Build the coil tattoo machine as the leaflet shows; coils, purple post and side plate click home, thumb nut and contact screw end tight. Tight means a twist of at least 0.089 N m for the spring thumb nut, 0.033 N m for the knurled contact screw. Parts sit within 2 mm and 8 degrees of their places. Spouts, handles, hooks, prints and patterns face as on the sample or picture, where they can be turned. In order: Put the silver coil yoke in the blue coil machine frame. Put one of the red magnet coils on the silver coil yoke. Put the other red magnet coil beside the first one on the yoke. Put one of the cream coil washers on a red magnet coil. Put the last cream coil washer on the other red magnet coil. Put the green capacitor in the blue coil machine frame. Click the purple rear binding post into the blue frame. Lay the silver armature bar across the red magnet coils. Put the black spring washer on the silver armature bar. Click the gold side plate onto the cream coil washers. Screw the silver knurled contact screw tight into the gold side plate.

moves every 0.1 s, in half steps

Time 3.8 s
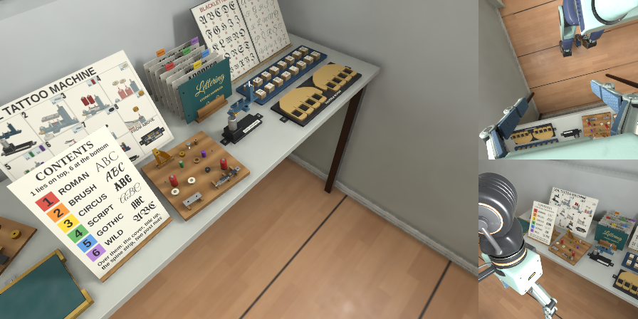C549 R587572323499600499430499428138e582495236

hold
B504499500
B513495500
B525490500
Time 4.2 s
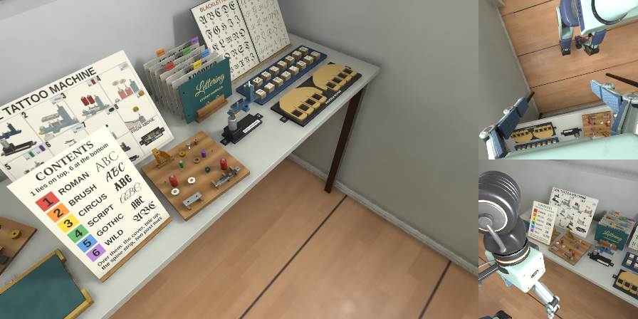C549 R585572326499600500430499428138e581495238

B537486500
B548482501
B554479501
B557478501
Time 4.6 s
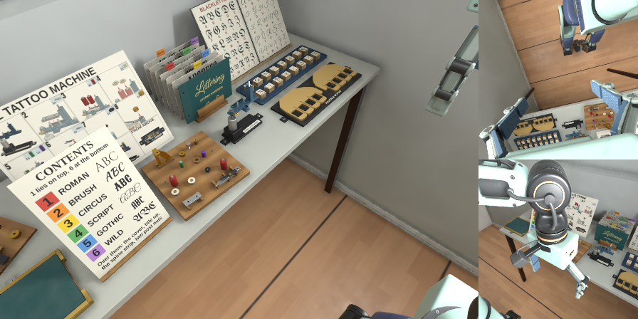C549 R575572347499600499431499428138e572495257

B557479500
B554480500
B548482500
B540485501
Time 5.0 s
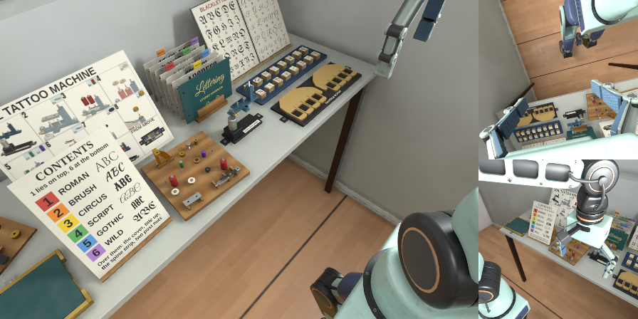C549 R565572370499600499431499428138e561495280

B529489501
B516493500
hold
hold
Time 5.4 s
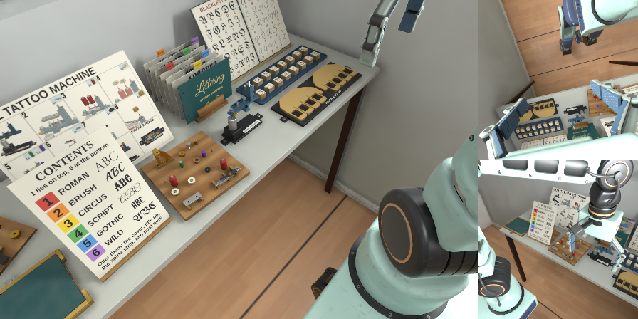C549 R562572376499600499431499428138e557495288

hold
hold
hold
hold
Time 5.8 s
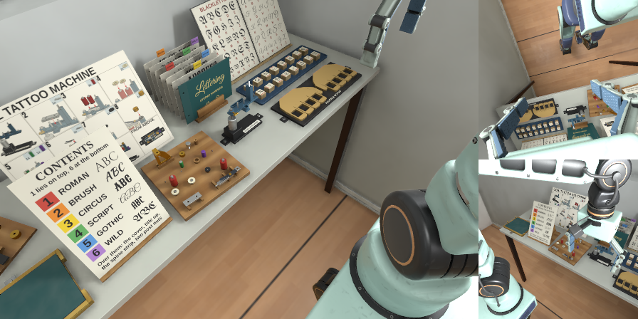C549 R562572375499600499431499428138e558495288

R496500498500498500460
R494500499500498500460
R497500499500500500460
R500500500500500500460
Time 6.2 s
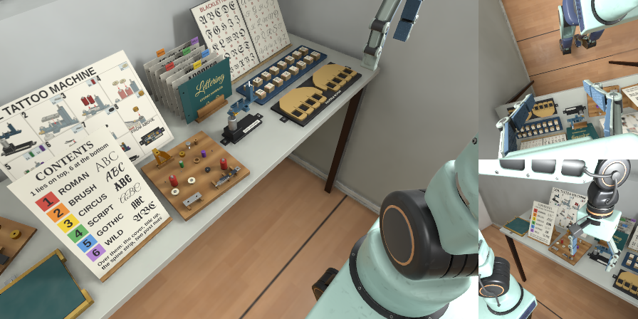C549 R562572375499600499431499427107e558495287

R500500500500500500460
R500500500500500500460
R500500500500500500460
R500500500500500500460
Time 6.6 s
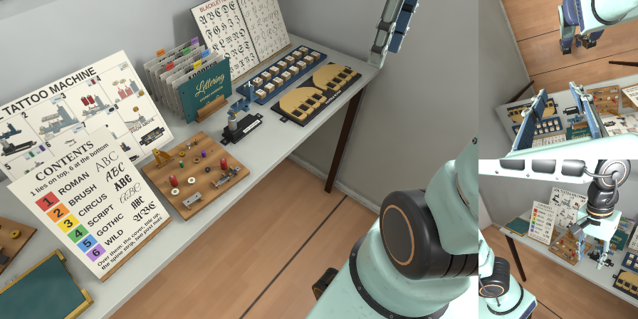C549 R562572375499600499431499427048e558495287

R500500500500500500471
hold
hold
R485504503500496500500
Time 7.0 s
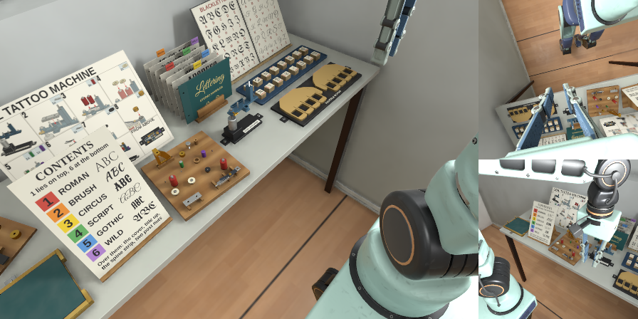C549 R561572375499600499431499427027e558495287

R466508503500490500500
R446522502500482500500
R430536503500476500500
R419548500500472500500
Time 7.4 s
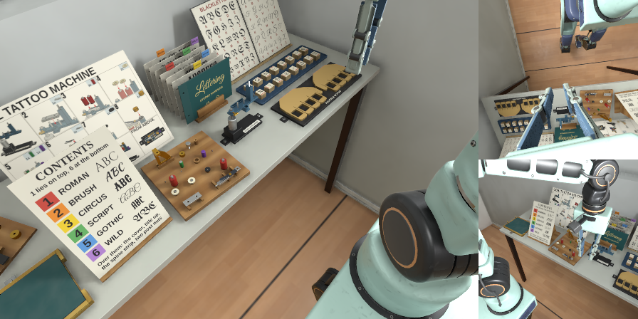C549 R548578376500600499443499418027e557495289

R414554496500470500500
R416556493501468502500
R417558490501468502500
R417558487501470502500
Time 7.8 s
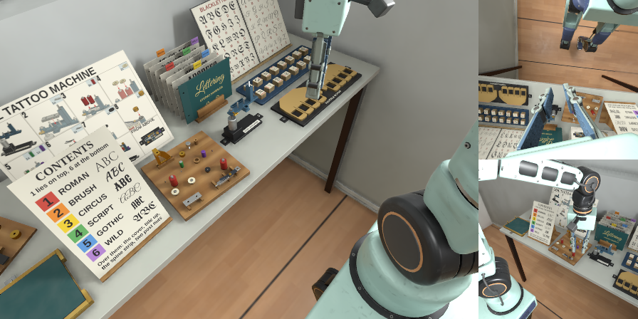C549 R530591374500600499464499407027e556495293

R418558484501470502500
R419558482498470501500
R420560480498470501500
R420560480501470502500
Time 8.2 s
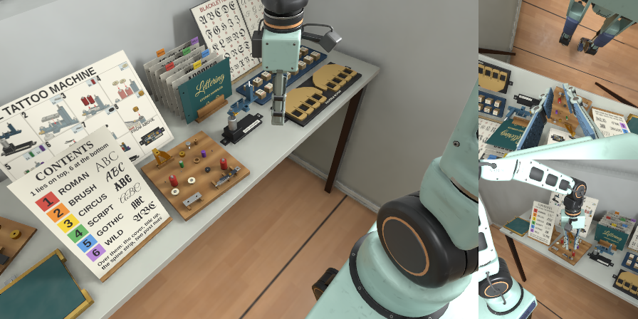C549 R512604370501600498486499401027e552496300

R423560477501468502500
R423560477501468502500
R423562477501470502500
R421562475499470503500
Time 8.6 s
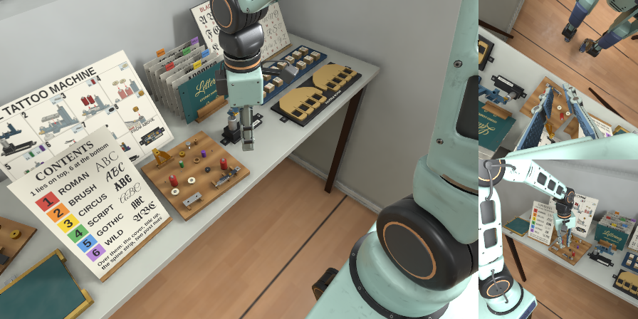C549 R495618364501600499510499401027e545498310

R423560477499470503500
R423562477501470502500
R424562475501470502500
R424564475501468502500
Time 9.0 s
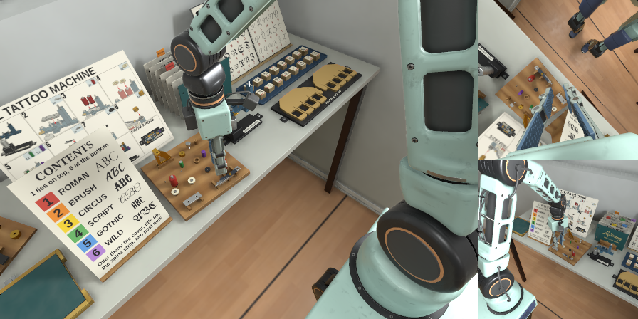C549 R479632359501600499533499405027e535503321

R425564477501468502500
R425564480500470500500
R428564480500472500500
R439558483499474503500
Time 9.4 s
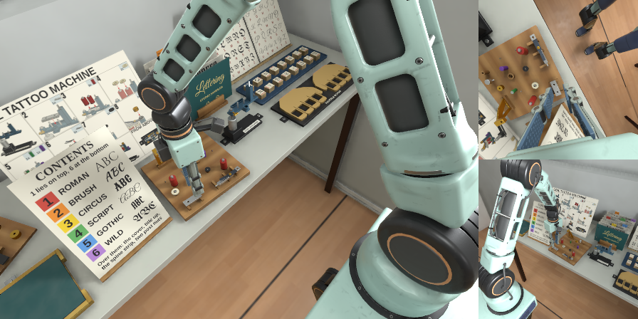C549 R464644355502600499551498414027e521512330

R452550488499478503500
R467538493501484502500
R481528496501490502500
R492512498
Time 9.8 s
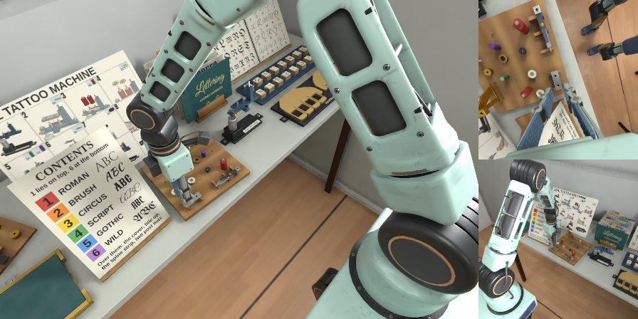C549 R456653353501600499561499421027e513518334

hold
hold
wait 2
R499506498
R499512496
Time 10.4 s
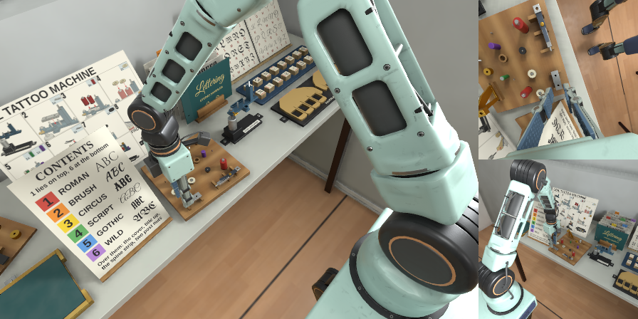C549 R456654353500600499562499421027e513519334

R499516496
R499518498
R500516500
R500512500
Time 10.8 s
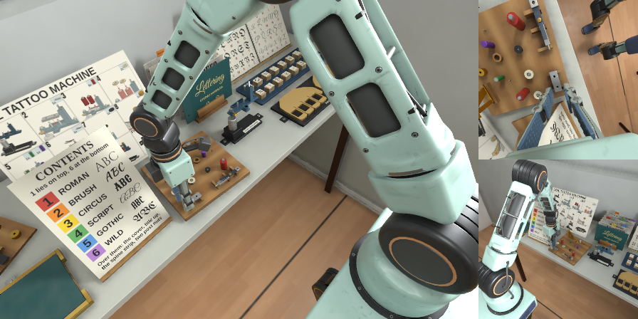C549 R456658352500600499562499421027e511520335

hold
hold
R500500500500500500473
hold
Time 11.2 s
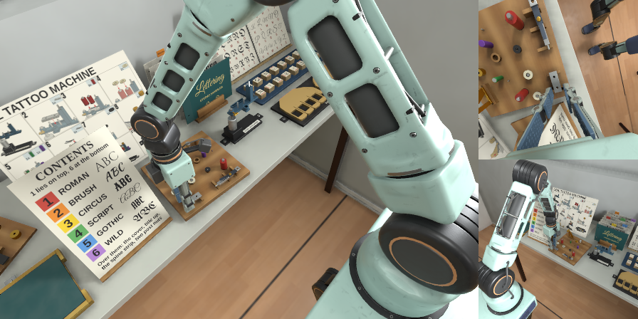C549 R456658352500600499562499421025e510521335

hold
hold
hold
hold
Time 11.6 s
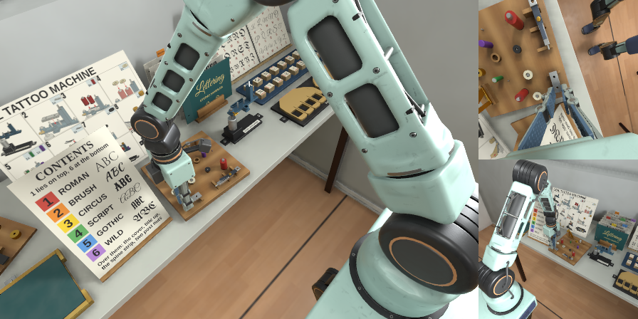C549 R456658352500600499562499421017e510521335

hold
hold
R500484500
R501468504500498500500
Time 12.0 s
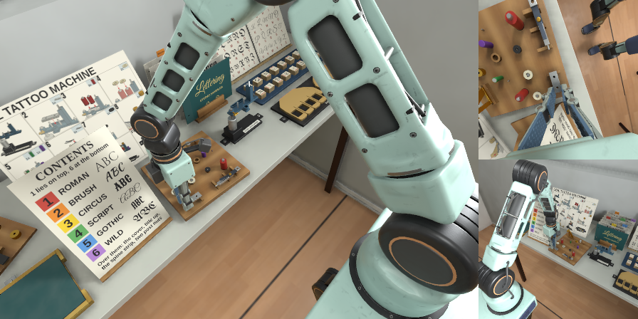C549 R456658352500600499562499421016e511520335

R510458522
R521456543500498500500
R533458565500496500500
R537462579500496500500
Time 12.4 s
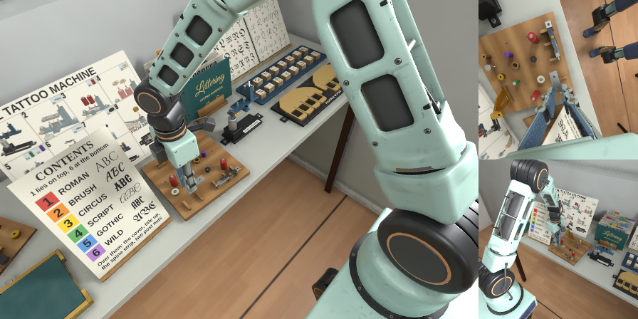C549 R460648361500600499563499423016e518516336

R540466586500496500500
R540468586500496500500
R542470587500496500500
R542472587500496500500
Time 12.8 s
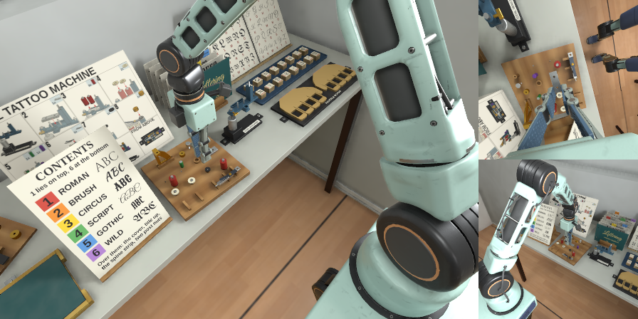C549 R468641377499600499566499425016e527516342

R541474588502496499500
R540476586502496499500
R541478588502496499500
R542478590500496500500
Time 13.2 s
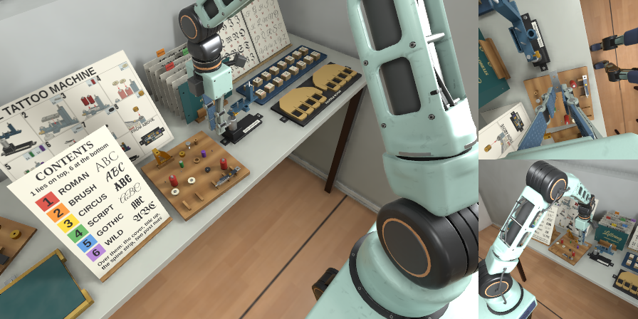C549 R478635399500600499568499427016e533519348

R541482585500496500500
R540486584502496499500
R533492572502496499500
R527498559
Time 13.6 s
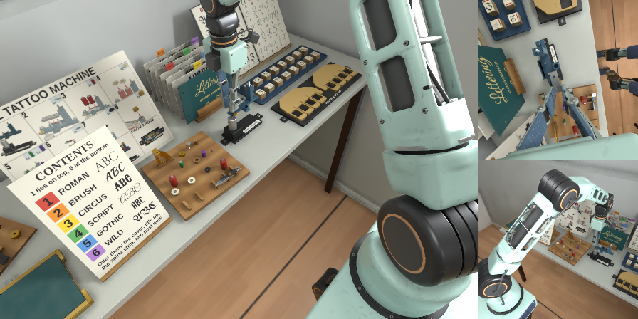C549 R486632415500600498570499429016e536524355

R519504540
R514510525503498501500
R505508511
hold
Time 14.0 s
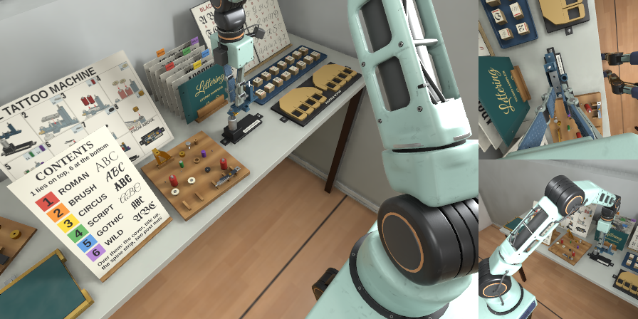C549 R489634423499600499571500430016e537527358

hold
hold
R499500498500502500500
R499502498
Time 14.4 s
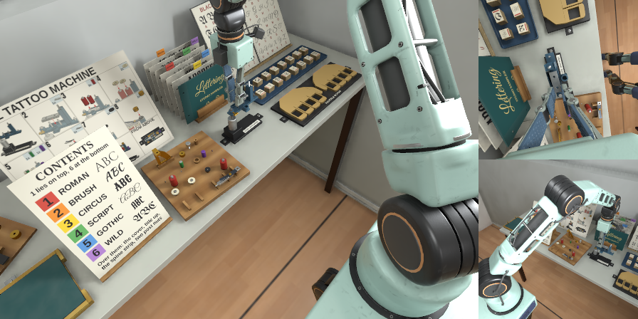C549 R489634423499600499571500430016e537527358

R499504498499502498500
R500508500
R500512500
R500516500
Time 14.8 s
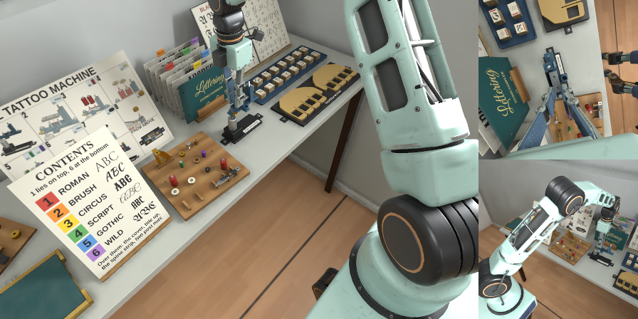C549 R489635423500600499570499429016e536528359

R500516500
R500516500
R500510500
hold
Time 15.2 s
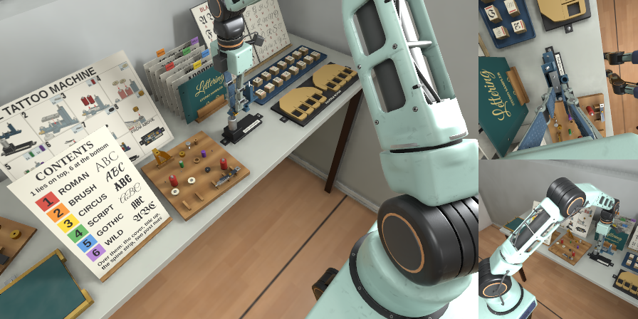C549 R489639423500600499570499429016e536529360

hold
R500500500498500501510
R500500500498500501508
hold
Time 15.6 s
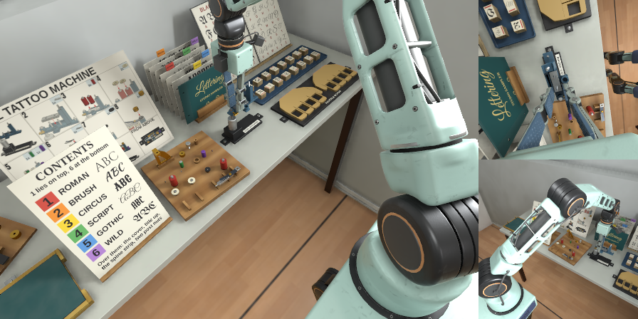C549 R489639423499600498570499429025e536530360

hold
hold
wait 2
R499484498500504500500
R498470494500508500500
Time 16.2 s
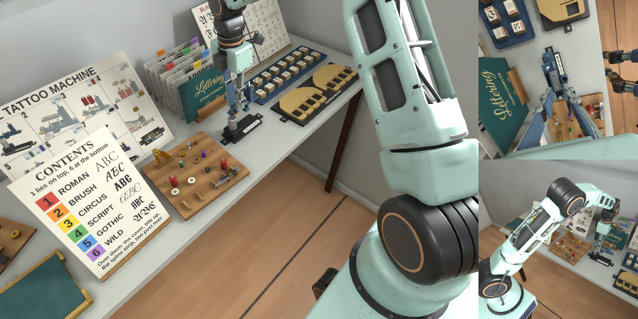C549 R489636423499600498569499428025e536529360

R495466474502518499500
R489474454500530500504
R483488442500534500500
R486504438500534500500
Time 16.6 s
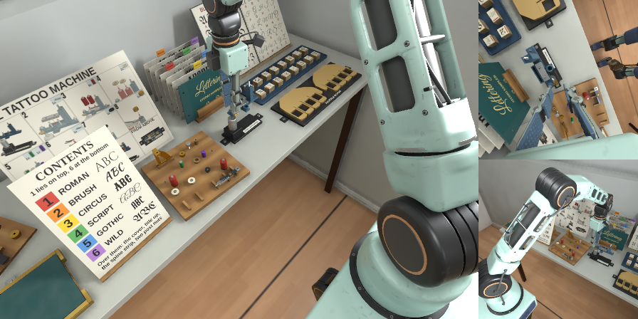C549 R487632412500600499552499415029e535522353

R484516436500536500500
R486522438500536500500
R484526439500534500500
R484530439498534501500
